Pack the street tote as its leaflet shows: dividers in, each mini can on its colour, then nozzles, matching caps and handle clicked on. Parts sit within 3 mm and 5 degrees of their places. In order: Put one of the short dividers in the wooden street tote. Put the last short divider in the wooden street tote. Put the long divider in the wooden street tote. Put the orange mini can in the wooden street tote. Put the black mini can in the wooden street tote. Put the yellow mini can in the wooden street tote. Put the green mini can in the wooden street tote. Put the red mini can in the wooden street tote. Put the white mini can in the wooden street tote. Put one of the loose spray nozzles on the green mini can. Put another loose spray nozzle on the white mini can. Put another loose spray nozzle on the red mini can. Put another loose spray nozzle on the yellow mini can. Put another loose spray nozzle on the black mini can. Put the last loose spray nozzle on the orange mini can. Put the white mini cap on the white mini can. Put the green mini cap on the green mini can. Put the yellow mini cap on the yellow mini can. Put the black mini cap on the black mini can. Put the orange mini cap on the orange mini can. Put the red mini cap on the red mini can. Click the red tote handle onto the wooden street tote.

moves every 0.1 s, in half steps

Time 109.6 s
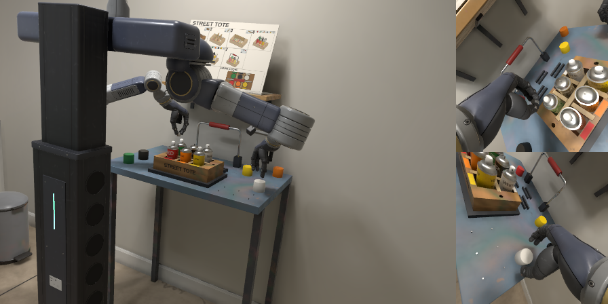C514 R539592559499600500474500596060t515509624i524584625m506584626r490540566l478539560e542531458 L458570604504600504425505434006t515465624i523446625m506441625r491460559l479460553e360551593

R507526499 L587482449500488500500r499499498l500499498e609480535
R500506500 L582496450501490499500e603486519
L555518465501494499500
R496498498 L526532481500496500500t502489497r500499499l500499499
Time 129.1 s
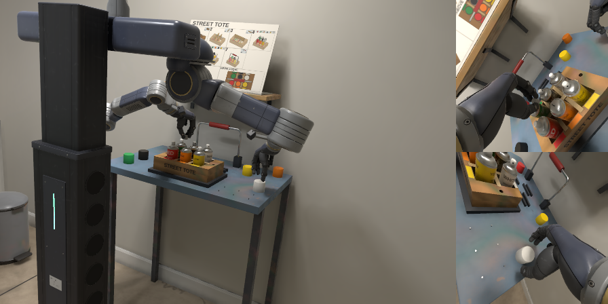C514 R540594559500600500474500596060t515509624i524584625m506584626r490540566l478539560e541532458 L465570584503594533432526432007t514464624i524443625m506442626r490457556l478459551e385561588

L508530468e515514486
L500524489t500486495i499506498m500507497l500499500e497510491
Lt500489496i499504498m500506497
hold
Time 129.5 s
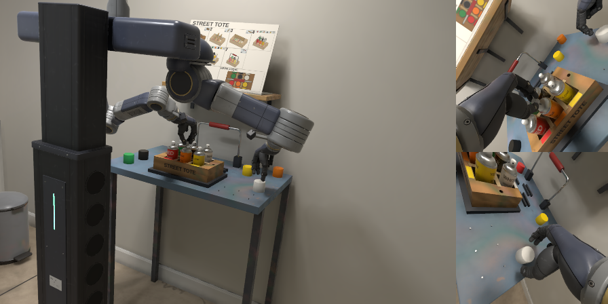C514 R539594559500600500474500596060t515509624i524584625m506584626r490540566l478539560e541532458 L467575580503594533432526432007t514464624i524443625m507441626r490457556l478458551e387563586

hold
Li499504499
hold
hold
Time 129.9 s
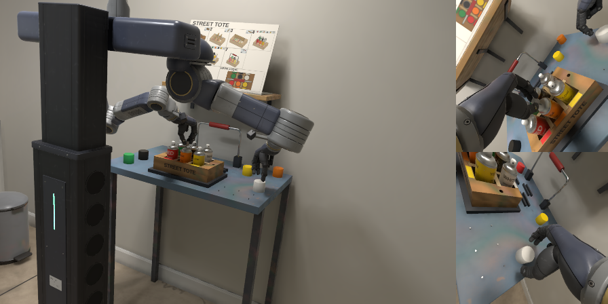C514 R540595559500600500474500596060t515509624i524584625m506584626r490540566l478539560e541532458 L467575580503594533431526432007t514464624i524443625m507441625r490457556l478458551e387563586

hold
hold
Lt501484495i498507498m499508497
L496504498t501483494m499509496
L496516498499508499500
